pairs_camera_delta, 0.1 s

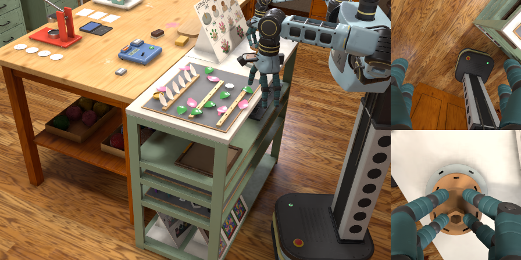R 288 -410 2191, -8 84 54, -69 -44 57, 16, tips 19 -16 131, 19 16 131, -19 17 131, -19 -17 131. L 205 -116 1407, -3 81 59, -22 -58 78, 112, tips 19 66 131, 19 -66 131, -19 -66 131, -19 66 131. Base. Camera 1918, 3 -81 -59

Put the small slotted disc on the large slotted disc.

R: position x=-1 y=+5 z=+4 rotation rx=+0.2 ry=-0.2 rz=+0.3 grip=+1 thumb thumb_x=+0 thumb_y=+0 thumb_z=+0 index index_x=+0 index_y=+1 index_z=+0 middle middle_x=+0 middle_y=-15 middle_z=-5 ring ring_x=+0 ring_y=+15 ring_z=-5 | L: rotation rx=+0.1 ry=+0.0 rz=+0.0 | base forward=+0 left=+0 turn_left=+0.0
